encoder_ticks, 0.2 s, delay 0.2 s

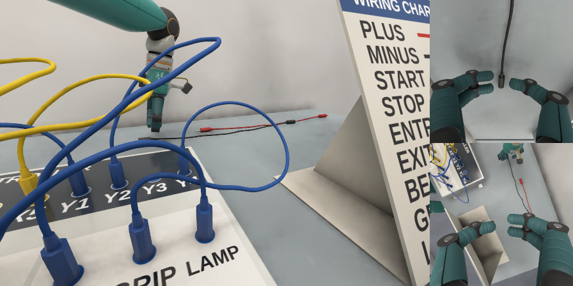R joints 124 55 -64 59 112 -104 41, 589 -149 1147, 0 32 -95, 100 0 0, 17, tips 0 -17 130, 12 17 130, -12 17 130. L joints 109 31 -91 43 97 -88 53, 640 157 832, -8 18 -98, -95 -33 2, 23, tips 0 21 129, 12 -19 131, -12 -19 131. Torso joints 417. Base. Head 0 23. Camera 193 0 984, 92 0 -39, 0 -100 0
3458,2672,1318,2722,3325,862,2510,17,0,-17,130,12,17,130,-12,17,130,3289,2406,1011,2539,3151,1048,2655,23,0,21,129,12,-19,131,-12,-19,131,417,0,0,2048,2048,2309

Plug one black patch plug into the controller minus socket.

3457,2673,1318,2722,3325,862,2510,17,0,-18,129,12,17,131,-12,17,130,3273,2384,1010,2513,3140,1061,2649,23,0,21,129,12,-20,131,-12,-19,131,417,0,0,2048,2049,2309
